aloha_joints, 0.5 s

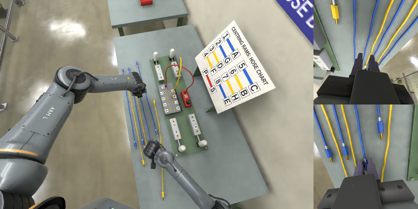R joints 5 8 -62 85 -13 -73 44, 268 64 33, 12 8 -99, 52 -85 0, 14. L joints 70 21 -123 60 -41 -21 -13, 587 259 77, 33 20 -92, -53 85 0, 20. Torso joints 625. Base. Camera 213 16 932, 35 11 -93, 29 -96 0
[1.227, 0.359, -2.148, 1.049, -0.719, -0.358, -0.231, 0.21, 0.087, 0.132, -1.084, 1.482, -0.232, -1.273, 0.767, 0.14, 0.625, 0.000, 0.000, 0.000]

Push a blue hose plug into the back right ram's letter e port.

[1.225, 0.361, -2.155, 1.062, -0.710, -0.392, -0.223, 0.21, 0.033, 0.374, -1.301, 1.718, -0.106, -1.260, 0.874, 0.00, 0.625, 0.000, 0.000, 0.000]
